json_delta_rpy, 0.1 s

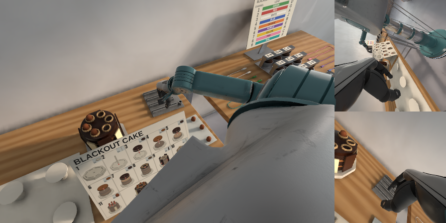R 388 -393 1078, 0 0 -100, 95 -32 0, 19, tips 15 23 124, 15 70 126, 6 43 74. L 289 501 1122, 48 -10 -87, 17 98 -2, 24, tips 15 -20 124, 15 -74 126, 7 -43 74. Base. Head -48 52. Camera 66 -56 1609, 41 -46 -79, -74 -67 0

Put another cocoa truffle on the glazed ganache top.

{"right": {"position": {"x": -11.2, "y": -21.8, "z": 0.1}}}
